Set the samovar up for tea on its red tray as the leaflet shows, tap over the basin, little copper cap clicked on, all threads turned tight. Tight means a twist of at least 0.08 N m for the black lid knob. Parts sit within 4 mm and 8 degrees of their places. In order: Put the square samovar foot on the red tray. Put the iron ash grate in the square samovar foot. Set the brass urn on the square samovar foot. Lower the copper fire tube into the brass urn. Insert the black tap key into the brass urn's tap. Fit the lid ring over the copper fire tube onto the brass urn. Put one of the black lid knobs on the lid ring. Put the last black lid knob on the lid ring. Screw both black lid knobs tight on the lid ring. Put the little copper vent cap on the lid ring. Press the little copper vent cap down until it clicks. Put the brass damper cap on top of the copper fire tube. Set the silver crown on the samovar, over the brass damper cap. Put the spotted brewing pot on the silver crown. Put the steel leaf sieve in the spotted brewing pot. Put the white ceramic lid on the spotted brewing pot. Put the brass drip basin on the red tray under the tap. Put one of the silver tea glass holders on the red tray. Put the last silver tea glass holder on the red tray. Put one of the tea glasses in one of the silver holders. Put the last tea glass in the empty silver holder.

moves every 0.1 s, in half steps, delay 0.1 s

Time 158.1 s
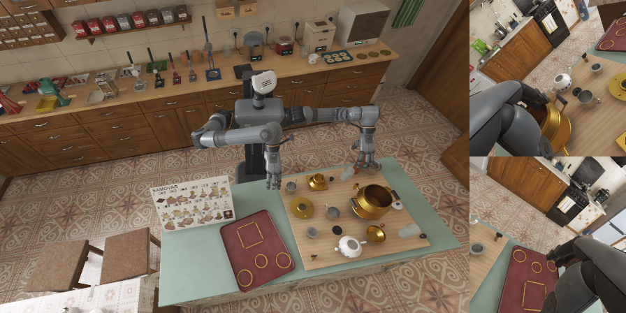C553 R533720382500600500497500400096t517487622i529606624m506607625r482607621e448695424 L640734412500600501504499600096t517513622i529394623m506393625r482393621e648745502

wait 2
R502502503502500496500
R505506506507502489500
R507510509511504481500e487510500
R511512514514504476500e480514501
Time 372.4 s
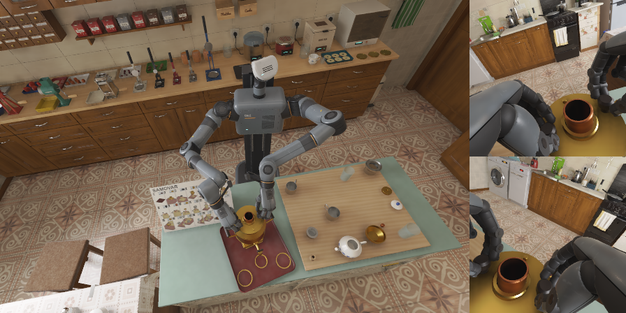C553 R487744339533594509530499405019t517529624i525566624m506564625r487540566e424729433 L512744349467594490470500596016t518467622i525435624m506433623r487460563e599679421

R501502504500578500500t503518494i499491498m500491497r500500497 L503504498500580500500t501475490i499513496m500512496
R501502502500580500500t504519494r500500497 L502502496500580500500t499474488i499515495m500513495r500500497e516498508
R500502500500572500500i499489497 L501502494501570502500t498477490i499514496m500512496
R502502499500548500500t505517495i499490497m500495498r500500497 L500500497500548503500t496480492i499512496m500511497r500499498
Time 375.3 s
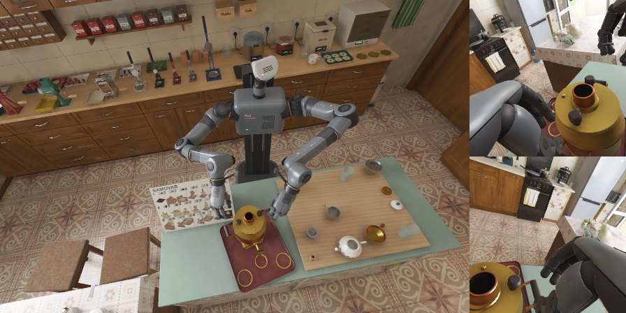C553 R474730349524596486469494405028t517525623i526569625m506569624r487540566e417727438 L531738348471595511533499594025t519474623i525432625m506432624r487460563e614678429

R394492582495470519500 L626544501498480494500r500500503e560512547
R397492580495472519500 L624544501499480493500e553510547
R404492579495472519500e451474624 L619540502499480493500
R407494576494472518500e468494617 L618540500499480493500
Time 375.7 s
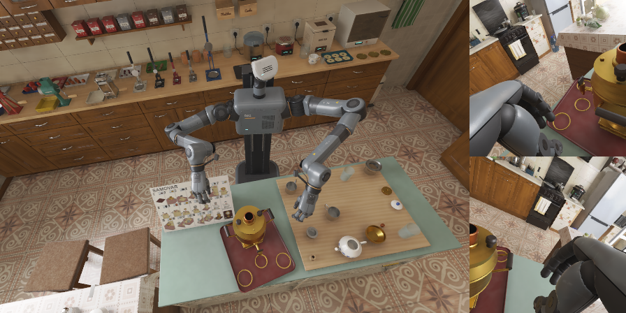C553 R451729366514598486491487401028t517525623i526569625m506569624r487540566e400722464 L558748349475597506518499598027t517475624i525431625m506432624r487460566e627679439

R409494575494474518500e486526601 L620540499499480493500
R416494567495476517500e498546578 L620542499498480491500
R430498553497482512500e503544559 L625544500500480490500
R453500535498488507500 L627544499501478492500
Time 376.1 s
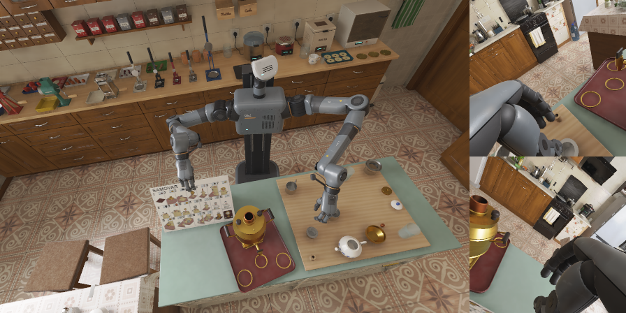C553 R432727381505598482512482402028t517525623i526569625m506569624r487540566e396726486 L584756349479598501503499600027t517475624i525431625m506432624r487460567e635683448

R477500516 L628544500501478492500
R493500503501500502500 L628544500501478492500
L627544499501478492500
L627544499501480492500e507510509
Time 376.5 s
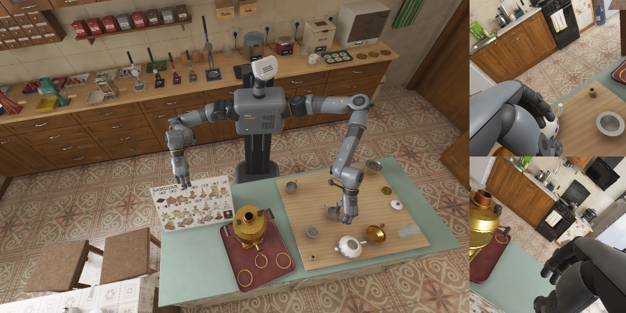C553 R428727385503598482515482403028t517525623i526569625m506569624r487540566e397730490 L613766349485599499487499599027t517475624i525431625m506432624r487460567e640687455

L625544500501480492500e504510502
L625542500501478492500e502514496
L626544501502478493500e500516490
L627542499502478493500
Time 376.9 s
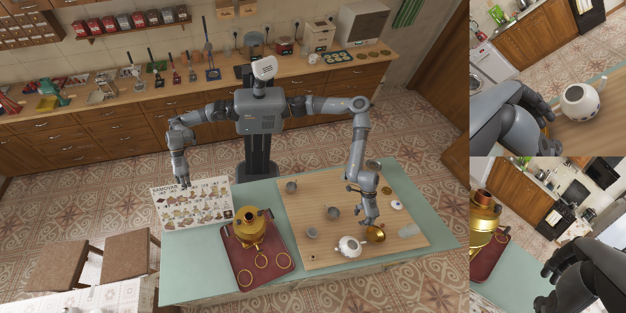C553 R428727385503598482515482403028t517525623i526569625m506569624r487540566e397730490 L640776349491600499471499596027t517475624i525431625m506432624r487460567e641689456

L627544499503478490500
L625544500503480490500
L620546499502480493500
L601548499501482494500
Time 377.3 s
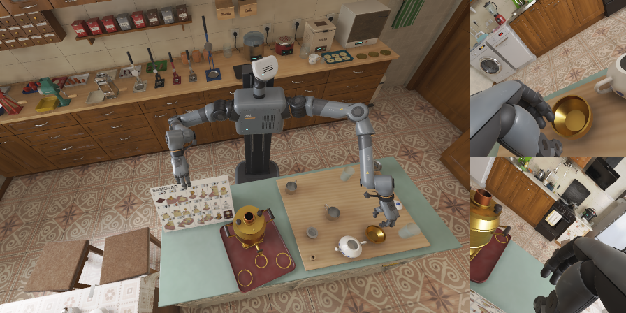C553 R428727385503598482515482403028t517525623i526569625m506569624r487540566e397730490 L668785349497600500457499590027t517475624i525431625m506432624r487460567e640695450

L560552498501490494500e483540465
L526546500500496497500e486530473
L506524498
hold
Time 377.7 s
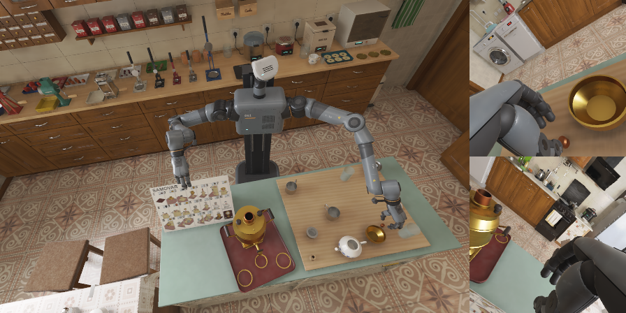C553 R428727384503598482515482403028t517525623i526569625m506569624r487540566e397730490 L680795349499600501451499587027t517475624i525431625m506432624r487460567e637704443

hold
hold
hold
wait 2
L502498499
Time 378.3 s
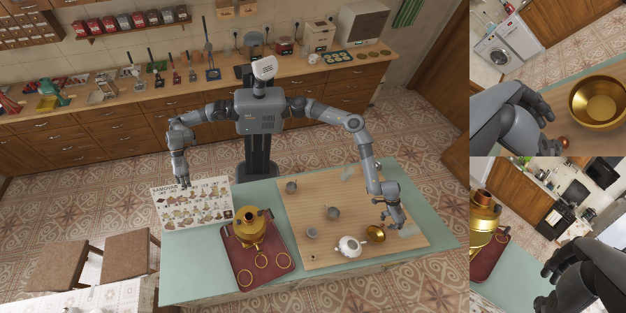C553 R428727385503598482515482403028t517525623i526569625m506569624r487540566e397730490 L680795349499600500450499587027t517475624i525431625m506432624r487460567e637704443

hold
hold
hold
L499524506499498498500
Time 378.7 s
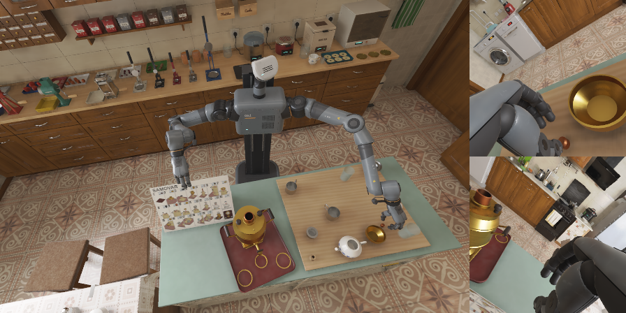C553 R428727385503598482515482403028t517525623i526569625m506569624r487540566e397730490 L680795349499600500450499587027t517475624i525431625m506432624r487460567e636704442

L499548508
L499556506502498499500
L501546502
L500526500
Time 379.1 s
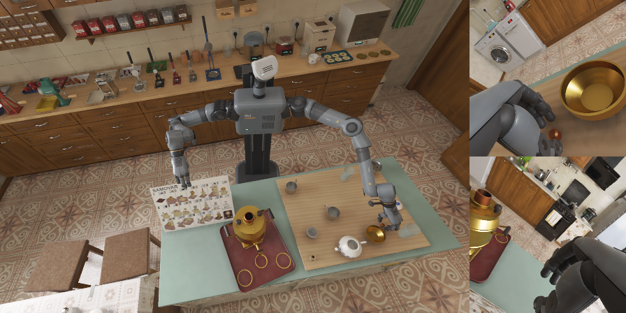C553 R428727385503598482515482403028t517525623i526569625m506569624r487540566e397730490 L680804350500600501449500586027t517475624i525431625m506432624r487460567e635709441

L501508502
hold
hold
L500502500t499496500i500503500m500502500
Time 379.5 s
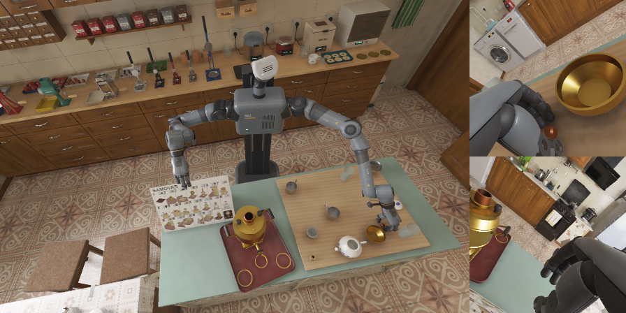C553 R428727385503598482515482403028t517525623i526569625m506569624r487540566e397730490 L680807350500600500449500586027t517475624i525431625m506432624r487460567e635711440

L500504500t499494500i499505500m500504500
Lt500494500i499505500m500504500
L500502500t500494500i499506500m500504501
Lt500494500i499506500m500504501
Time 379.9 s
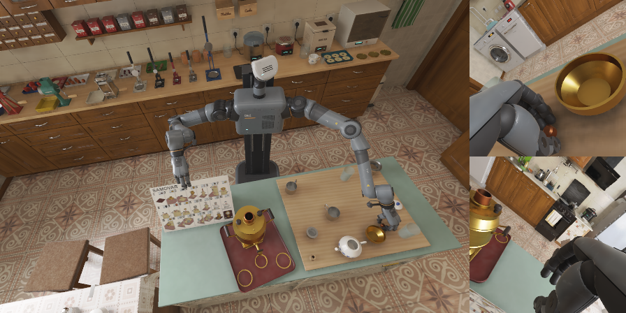C553 R428727385503598482515482403028t517525623i526569625m506569624r487540566e397730490 L680807350500600501449500586019t517471624i525436625m506435624r487460567e635711440

Lt500494500i499506500m500505500
Lt500493499i499506499m500506499
Lt500497499i500502499m500502499
Lt501491497i500503498m500503498r500500499
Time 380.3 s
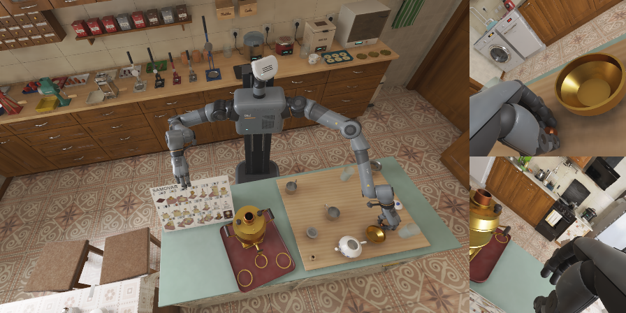C553 R428727385503598482515482403028t517525623i526569625m506569624r487540566e397730490 L680807350500600501449500586011t516468625i525442625m506439625r487460567e635712440

Lt502486495i500505498m500505497r500500497
L502500499t502483494i499507498m500507497
L502492499i499508498r500500497
L500466500r500500497
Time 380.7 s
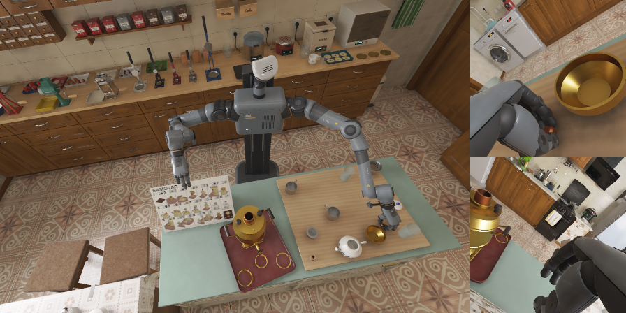C553 R428727385503598482515482403028t517525623i526569625m506569624r487540566e397730490 L680807350500600501449500586009t517465623i525441625m506439624r487460564e635712440

L496438501t501486496i499509497r500500497
L476410499500504500500r500500497e515430532
L451396496500510500500
L416408491500516500500r500499497
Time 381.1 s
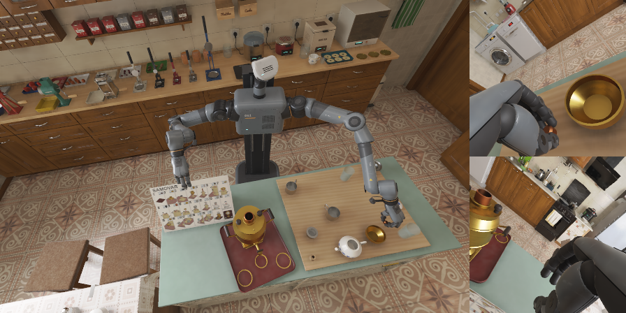C553 R428727385503598482515482403028t517525623i526569625m506569624r487540566e397730490 L677792349500600500451500587009t516466624i525442625m506439625r487460560e637702444

L389432489500522500500
L374450486500526500500
L369458487501526502500t502486495r500499498e499472511
L369460487501526502500e493474501
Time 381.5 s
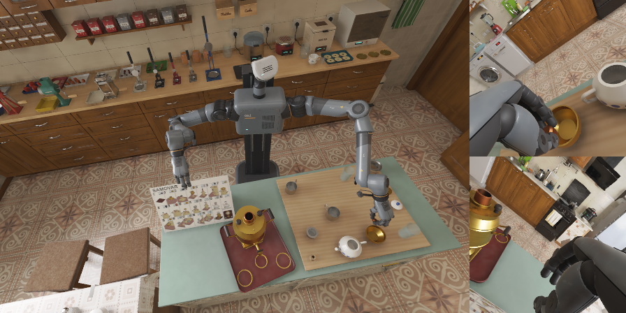C553 R428727385503598482515482403028t517525623i526569625m506569624r487540566e397730490 L653778347501600500466500594009t516466624i525442625m506439625r487459558e640692452

L369460487501526502500e492480496
L369462487500526500500e488484489
L371460485500524500500e485484481
L371460485501524502500e480482475
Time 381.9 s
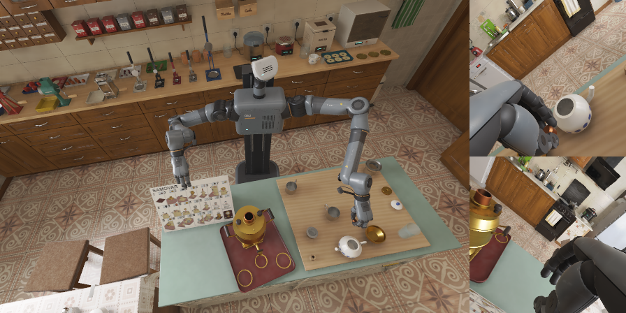C553 R428727385503598482515482403028t517525623i526569625m506569624r487540566e397730490 L624770344501600500484500599009t516466623i525442625m506439625r487458556e638687451

L369460487501526502500e476484470
L369462487501526502500e471484467
L372462487500524500500e466482463
L371460485498526501500e460480460
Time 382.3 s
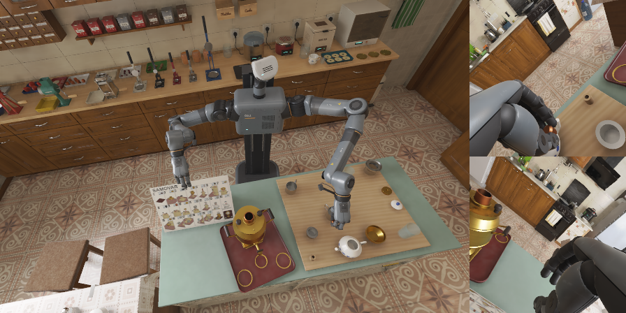C553 R428727385503598482515482403028t517525623i526569625m506569624r487540566e397730490 L596761341500600501503499600009t516466623i525442625m506439625r487458556e633684444

L372460487501526502500
L372460487501524502500
L369460487500524500500
L372460487500526500500e437484456
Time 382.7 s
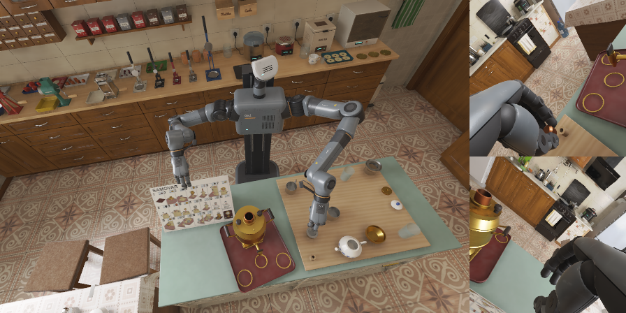C553 R428727385503598482515482403028t517525623i526569625m506569624r487540566e397730490 L568752338500600501522499598009t516466623i525442625m506439625r487458556e624680435

L372460487498526501500e431482458
L370458488498524501500
L370460488500524500500
L372460487500526500500
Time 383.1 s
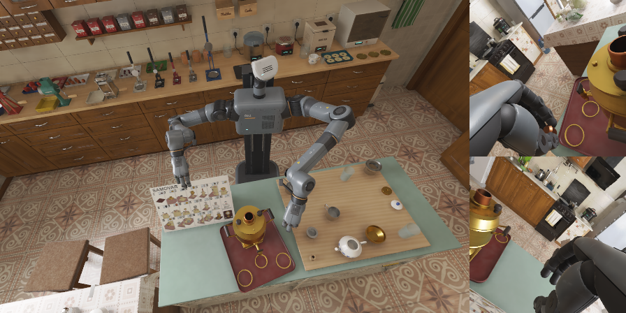C553 R428727385503598482515482403028t517525623i526569625m506569624r487540566e397730490 L539743335500600501540499592009t516466623i525442625m506439625r487458556e609678426

L374462486500526500500e410508464
L376468486498524501500e405512468
L383480488498522501500e408520474
L425512493500514500500e438524483
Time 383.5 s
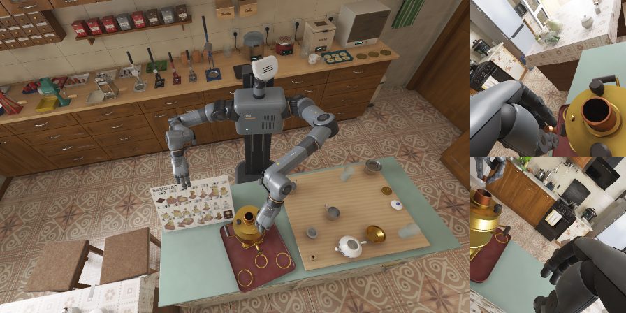C553 R428727385503598482515482403028t517525623i526569625m506569624r487540566e397730490 L512736332500600501557499582009t516465623i525442625m506439625r487458556e590680418

L469536497
L496532498
L504512499
L503500500498500501500
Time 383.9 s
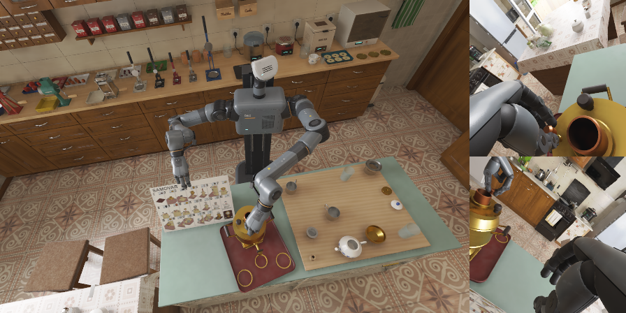C553 R428727384503598482515482403028t517525623i526569625m506569624r487540566e397730490 L505741331501600501560499580009t516465623i525442625m506439625r487458556e581684415

hold
hold
Lt503486496r500499500
L503502500
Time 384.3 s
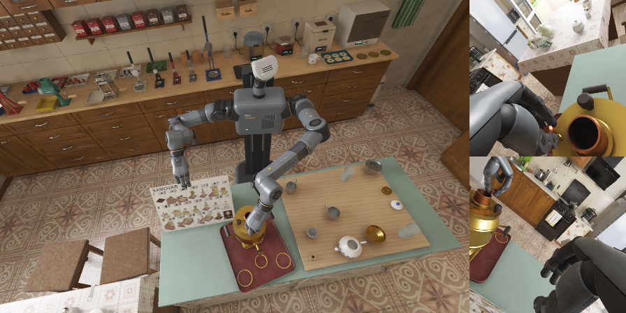C553 R428727385503598482515482403028t517525623i526569625m506569624r487540566e397730490 L505741331500600500560500580009t516465623i525442625m506439625r487458556e581684415

L503508500498500504500
L501516502497500505500
L502520503497500505500
L502520503498500504500
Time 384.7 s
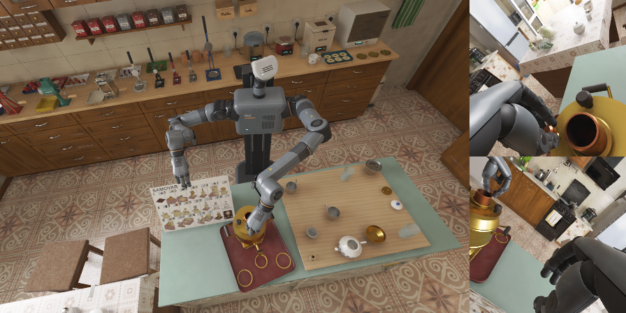C553 R428727385503598482515482403028t517525623i526569625m506569624r487540566e397730490 L505744331498600499560502580009t517466624i525442625m506439624r486457556e583685415

L501518502
L500518500
hold
hold
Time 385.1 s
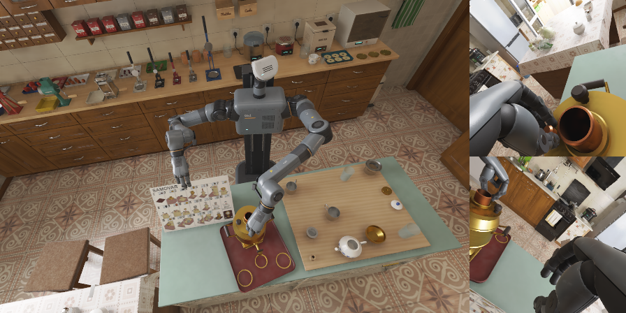C553 R428727385503598482515482403028t517525623i526569625m506569624r487540566e397730490 L505747331496600498560504580009t517466624i525442625m506440624r486457556e584686415

hold
Lt501489497i499507498m500505498
Lt500496499i500502499m500502499
Lt500501500i500499500m500499500
Lt500501500i500499500m500499500
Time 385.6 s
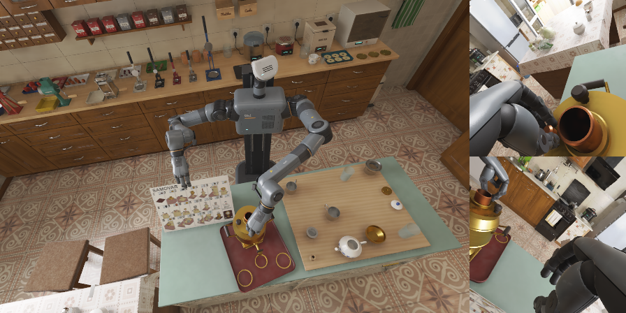C553 R428727385503598482515482403028t517525623i526569625m506569624r487540566e397730490 L505747331496600498560504580009t517466624i525441625m506439625r486457556e584686415

Lt500502500i500498500m500498500
Lt500502500i500498500m500498500
Lt500505500i501494500m500495500r500501502
L500502500t500505500m500495500r500501505
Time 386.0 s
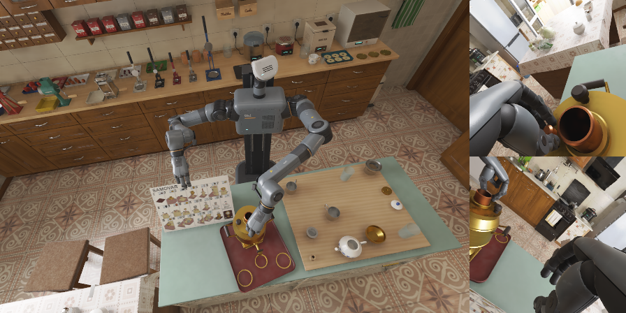C553 R428727385503598482515482403028t517525623i526569625m506569624r487540566e397730490 L505747331496600498560504580013t517468624i525439625m506437625r486457556e584686415

Lt500506500m500498500r500501505
Li500499500m500501500r500501505
Lr500501505
L501492502r500501505
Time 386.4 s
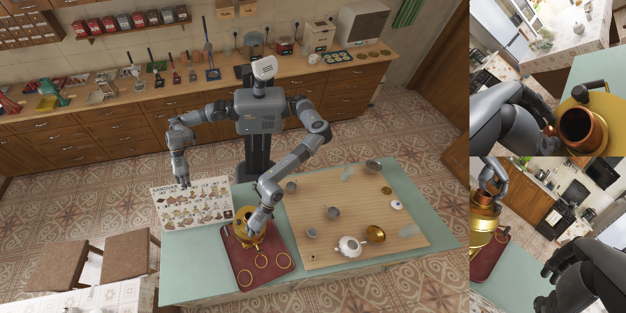C553 R428727385503598482515482403028t517525623i526569625m506569624r487540566e397730490 L505747331496600498560504580021t517471623i525434625m506433625r487458562e584686415

L503484500498500501500t500504501
L503474498495500504500t500501501
L505472496489500506500t500499500e513480507
L506472495485500510500t500497500
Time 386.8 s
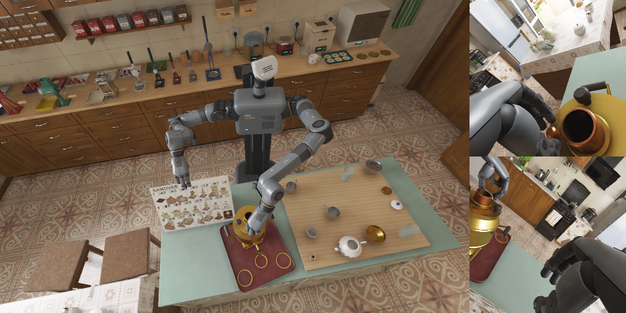C553 R428727385503598482515482403028t517525623i526569625m506569624r487540566e397730490 L505745331495600497560505580024t517474624i525434625m506435625r487459566e585685415

L509476495485500510500
L507484497489500506500
hold
hold
